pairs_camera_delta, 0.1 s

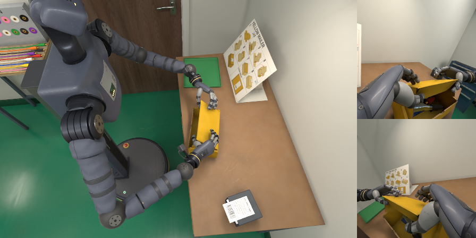R 121 74 1003, 0 -52 85, 95 -27 -17, 73, tips 15 0 124, 21 88 126, 4 87 125, -12 88 122, -27 90 109. L 134 -64 1082, -9 100 -3, -92 -7 39, 32, tips 17 -25 125, 21 -70 125, 4 -73 125, -12 -92 122, -30 -77 109. Base. Camera 1901, -4 -51 -86

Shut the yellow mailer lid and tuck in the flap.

R: position x=-1 y=+3 z=+4 rotation rx=-0.1 ry=+1.8 rz=-2.8 grip=-2 thumb thumb_x=-1 thumb_y=+2 thumb_z=+0 index index_x=+0 index_y=+0 index_z=-1 middle middle_x=+0 middle_y=+0 middle_z=+0 ring ring_x=+0 ring_y=+0 ring_z=+0 little little_x=+0 little_y=+1 little_z=+0 | L: position x=-3 y=+8 z=+5 rotation rx=-0.9 ry=+3.0 rz=+1.2 grip=-11 thumb thumb_x=-2 thumb_y=+0 thumb_z=+0 index index_x=+0 index_y=-1 index_z=-1 middle middle_x=+0 middle_y=+2 middle_z=+0 ring ring_x=+0 ring_y=-1 ring_z=-1 little little_x=+4 little_y=+7 little_z=+0 | base forward=+0 left=+0 turn_left=+0.0
